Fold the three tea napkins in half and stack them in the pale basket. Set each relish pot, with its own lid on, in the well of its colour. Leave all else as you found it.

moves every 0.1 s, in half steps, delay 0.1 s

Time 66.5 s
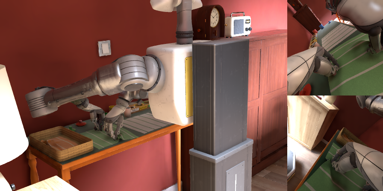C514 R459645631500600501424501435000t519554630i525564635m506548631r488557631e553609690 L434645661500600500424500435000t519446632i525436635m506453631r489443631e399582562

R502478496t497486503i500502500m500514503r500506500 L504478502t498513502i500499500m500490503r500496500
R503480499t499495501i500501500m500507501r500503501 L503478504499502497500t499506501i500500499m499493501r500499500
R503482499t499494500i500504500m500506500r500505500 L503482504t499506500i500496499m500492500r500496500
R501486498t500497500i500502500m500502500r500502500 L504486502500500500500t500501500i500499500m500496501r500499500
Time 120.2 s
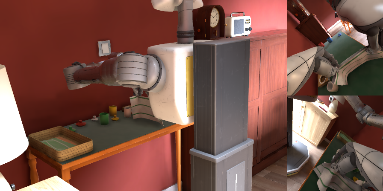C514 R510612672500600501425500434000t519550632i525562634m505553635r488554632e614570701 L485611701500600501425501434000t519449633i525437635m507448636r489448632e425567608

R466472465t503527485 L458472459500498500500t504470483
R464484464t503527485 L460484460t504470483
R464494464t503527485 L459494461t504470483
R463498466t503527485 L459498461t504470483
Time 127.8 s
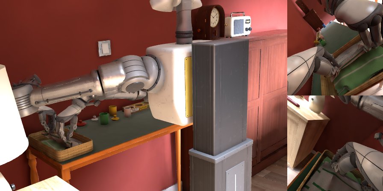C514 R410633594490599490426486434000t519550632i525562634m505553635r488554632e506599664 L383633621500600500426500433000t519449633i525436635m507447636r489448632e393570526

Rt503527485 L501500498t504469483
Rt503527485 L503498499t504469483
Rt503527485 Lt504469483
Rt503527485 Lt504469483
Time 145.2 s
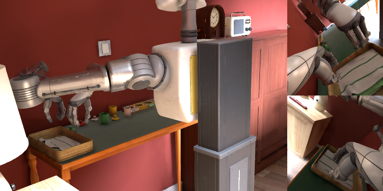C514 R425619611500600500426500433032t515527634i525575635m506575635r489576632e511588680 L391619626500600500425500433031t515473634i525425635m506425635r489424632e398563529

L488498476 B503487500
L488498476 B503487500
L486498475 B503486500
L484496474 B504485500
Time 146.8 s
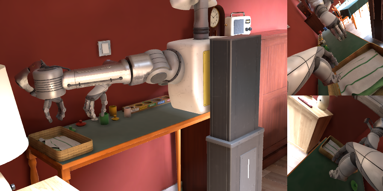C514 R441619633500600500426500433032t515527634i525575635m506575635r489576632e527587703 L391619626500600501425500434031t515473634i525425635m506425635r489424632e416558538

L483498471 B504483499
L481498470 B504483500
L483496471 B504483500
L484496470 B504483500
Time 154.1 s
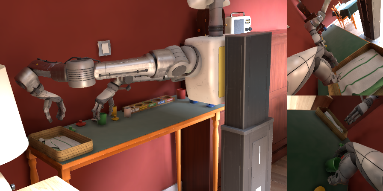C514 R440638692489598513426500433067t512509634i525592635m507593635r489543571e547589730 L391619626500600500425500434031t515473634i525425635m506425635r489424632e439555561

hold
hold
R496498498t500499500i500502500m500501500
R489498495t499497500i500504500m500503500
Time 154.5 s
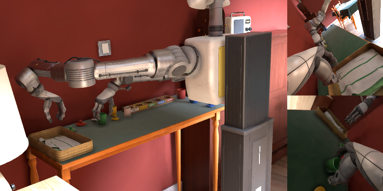C514 R440638692489598513426500433067t512509634i525592635m507593635r489543571e547589730 L391619626500600500425500434031t515473634i525425635m506425635r489424632e439555561

R488496494
R488496496
R494496499499502502500
hold
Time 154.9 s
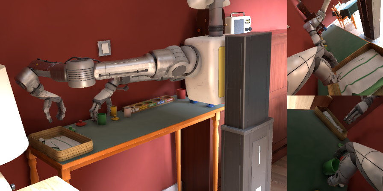C514 R436638691489599513425500433073t511507634i525596635m507596635r489543571e544588727 L391619626500600500425500434031t515473634i525425635m506425635r489424632e439555561

hold
Rt500502500i500497500m500498500
Rt501505500i500494500m500495500
hold
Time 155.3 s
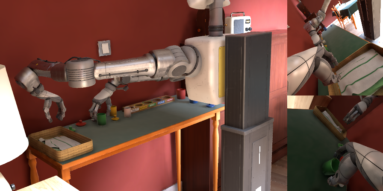C514 R436638691488598513425500434071t511507634i525594635m507595635r489543571e544588727 L392619626500600500425500434031t515473634i525425635m506425635r489424632e439555561

Rt501504500i500494500m500495500
R503498499t501504500i500495500m500495500
Rt501504500i500495500m500495500
Rt501504500i500495500m500495500
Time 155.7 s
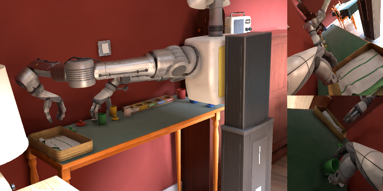C514 R436638691488598513425500434058t512513634i525587635m507588635r489543571e544588727 L391619626500600500425500434031t515473634i525425635m506425635r489424632e439555561

Rt501504500i500495500m500495500
Rt501504500i500495500m500495500
Rt501504500i500496500m500495500
Rt501504500i500496500m500495500
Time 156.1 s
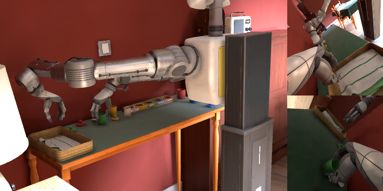C514 R436638691488598513425500434047t513518634i525581635m507582635r489543571e544588727 L391619626500600500425500434031t515473634i525425635m506425635r489424632e439555561

Rt500499500i500496500m501500500
Rt500503500i500499500m500499500
Rt501511499i500497500m500496499r500500498
Rt501518497i499495499m499492498r500500497
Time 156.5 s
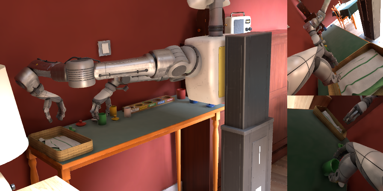C514 R436638691488598513425500434046t513518634i525579635m507580635r489543571e544588727 L391619626500600500425500434031t515473634i525425635m506425635r489424632e439555561

Rt501518497i499493499r500500497
Rt501518497i499490498m500490497r500500497
Rt501517497r500500497
Rt501517497r500500497
Rt501518497r500500497
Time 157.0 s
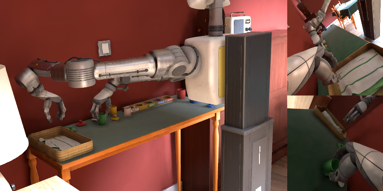C514 R436638691488598513425500434043t514520634i526578635m507580635r490543567e544588727 L391619626500600500425500434031t515473634i525425635m506425635r489424632e439555561

Rt501518497r500501497
R503494499t501518497r500501497
R504480500t501518497
R504462500500498500500t501518497r500501498
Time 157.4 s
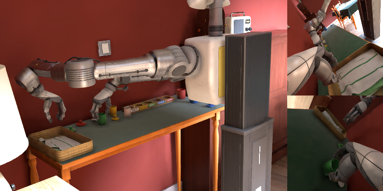C514 R436638691488598513425500434043t514520634i526578635m507580635r489544563e544588727 L391619626500600500425500434031t515473634i525425635m506425635r489424632e439555561

R508446506t501518497
R515438514t501518497r499501499
R532436534t501518497r499502499
R549440554t501518496
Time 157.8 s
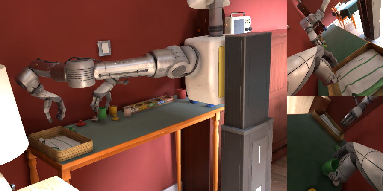C514 R437628693488598513426500433043t514520634i526578635m507580635r489545561e545583731 L391619626500600500425500434031t515473634i525425635m506425635r489424632e439555561

R557462565t501518496e545484557
R558484567t501518496e548492551
R559496570t501518497
R561498571501500498500t501518497
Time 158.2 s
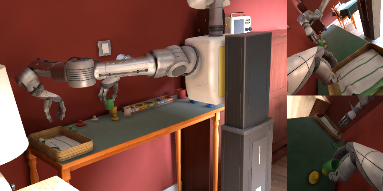C514 R448620705488598513426499433043t514520634i526578635m507580635r488547560e554580743 L392618626500600500425500434031t515473634i525425635m506425635r489424632e439555561

R564498573t501518497m500491498
R565498575t501518496
R564500577t501518496
R564498577t501518496
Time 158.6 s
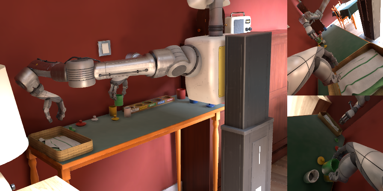C514 R460619721488598513426500433043t514520634i526578635m507580635r488547560e568581753 L391619626500600500425500434031t515473634i525425635m506425635r489424632e439555561

R563498574t501518497
R564498573t501518497
R564500573t501518497
R564504573t501518497
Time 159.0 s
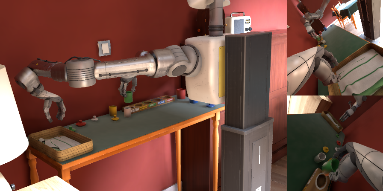C514 R473619737488598513426500433043t514520634i526578635m507580635r488547560e583581760 L391619626500600500425500434031t515473634i525425635m506425635r489424632e439555561

R562508572t501518496
R562510572t501518496
R563514570t501518496
R561518566t501518497e550494512
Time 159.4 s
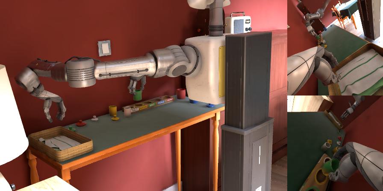C514 R486621753488598513426500433043t514520634i526578635m507580635r488547560e596581765 L392619626500600500425500434031t515473634i525425635m506425635r489424632e439555561

R553520556t501518497
R542518546t501518497
R531518531t501518497
R521518520t501518496
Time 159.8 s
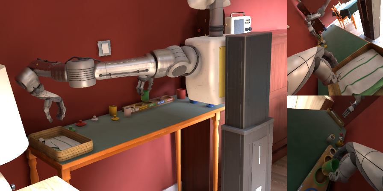C514 R497626765488598513426500433043t514520634i526578635m507580635r488547560e607580767 L392619626500600500425500434031t515473634i525425635m506425635r489424632e439555561

R512510511t501518496
Rt501518496
Rt501518497
Rt501518497
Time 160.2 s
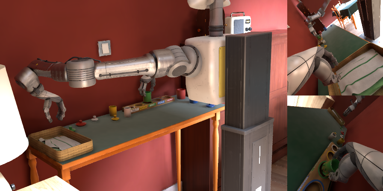C514 R500628768489598513426500433043t514520634i526578635m507580635r488547560e609581767 L391619626500600500425500434031t515473634i525425635m506425635r489424632e439555562

Rt501518497
R503502499t501518497
R503506499t501518497
R503510499t501518497
R503510499t501518496
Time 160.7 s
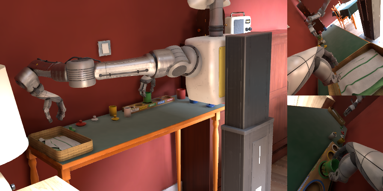C514 R500629768489598513426500433043t514520634i526578635m507580635r488547560e609582767 L392619626500600500425500434031t515473634i525425635m506425635r489424632e439555562

R503508499t501518496
R503508499t501518496
R503508499t501518497
R503508499t501518497
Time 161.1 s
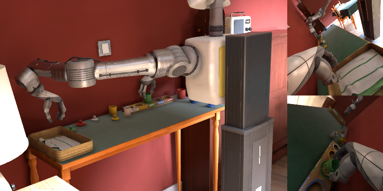C514 R500632768489598513426500433043t514520634i526578635m507580635r488547560e609583766 L392619626500600500425500434031t515473634i525425635m506425635r489424632e439555562

R503508499t501518497
R503508499t501518497
R503508499t501518497
R503508499t501518497
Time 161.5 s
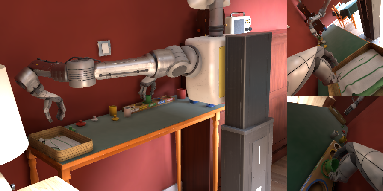C514 R500634768489598513426500433043t514520634i526578635m507580635r488547560e609584766 L392619626500600500425500434031t515473634i525425635m506425635r489424632e439555561

R503508499t501518497
R503508499t501518497
R503510499t501518497
R503498499t501518496
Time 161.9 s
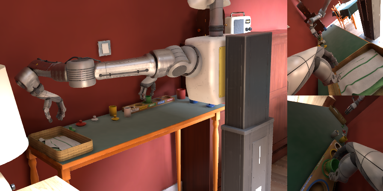C514 R500635768488598513425500433043t514520634i526578635m507579635r488547560e609585765 L392618626500600500425500434031t515473634i525425635m506425635r489424632e439555562

Rt501518496
Rt501518496
Rt501518497
Rt501518497
Rt501518497
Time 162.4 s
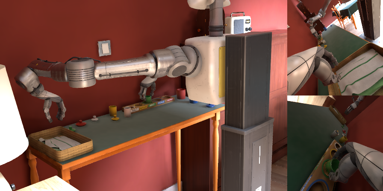C514 R500635768488598513426500433043t514520634i526578635m507579635r488547560e608585765 L392619626500600500425500434031t515473634i525425635m506425635r489424632e439555562

Rt501517497i499492498m500492498
Rt500508499i499496499m500496499
R504500500t500499500i500501500m500501500
hold
Ri500501500m500501500
Rt500499500i500501500
Rt500498500i500502500m500502500
Rt499494500i500507500m500506500r500499502
Rt499494500i500509500m500509500r500498505
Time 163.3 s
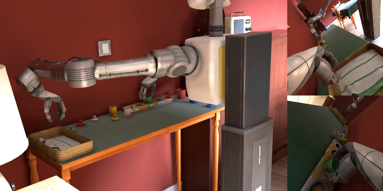C514 R500636768489598513426500433049t513517634i526581635m507582635r488547560e609585765 L392619626500600500425500434031t515473634i525425635m506425635r489424632e439555562

Rt499496500m500506500r500499506
Rr500499506
Rr501499505
Rr501498504
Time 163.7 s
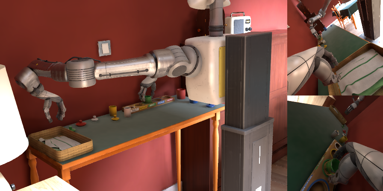C514 R500636768489598513426500433061t512512634i526589635m507589635r489545567e609585765 L392619626500600500425500434031t515473634i525425635m506425635r489424632e439555562

Rr500499503
hold
Rr500500501
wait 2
R503488499
R501474498499500502500
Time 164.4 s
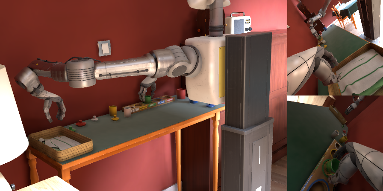C514 R500635768489598513426500433062t512512634i526589635m507589635r489544571e609585765 L392619626500600500425500434031t515473634i525425635m506425635r489424632e439555562

R492460494
R479454483i500501500m500501500
R466462469
R454482459
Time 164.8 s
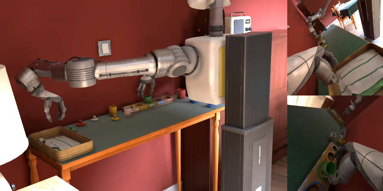C514 R497628766488598513426499433062t512512634i526589635m507590635r489544571e607582766 L392618626500600500425500434031t515473634i525425635m506425635r489424632e439555562

R445494454
R441498452
R439498451503500504500
R438500449
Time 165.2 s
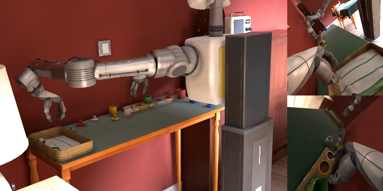C514 R486626757488599513425500433062t512512634i526590635m507590635r489544571e596582764 L391619626500600500425500434031t515473634i525425635m506425635r489424632e439555562

R437498448
R437498448503500504500
R437500448
R436500450
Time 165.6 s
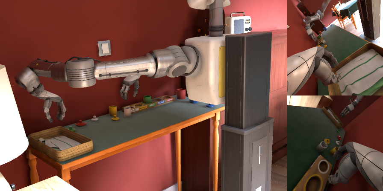C514 R472626746487598514426500433062t512512634i526590635m507590635r489544571e583584759 L391619626500600500425500434031t515473634i525425635m506425635r489424632e439555561

R438502451
R439504451e435494465
R448508456
R455510464
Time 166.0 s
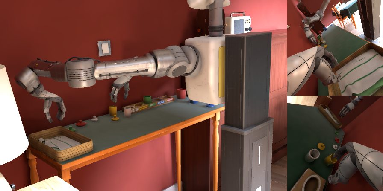C514 R458627735487598514426500433062t512512634i526590635m507590635r489544571e569583753 L391619626500600500425500434031t515473634i525425635m506425635r489424632e439555561

R467512472
R477510479
R490504488
R497500496
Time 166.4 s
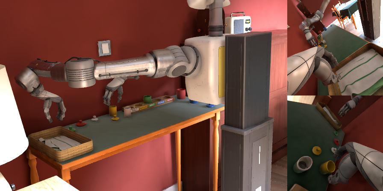C514 R449630729486598515426500433062t512512634i526590635m507590635r489544571e561584747 L391619626500600500425500434031t515473634i525425635m506425635r489424632e439555561

R503498499
hold
hold
R502504501
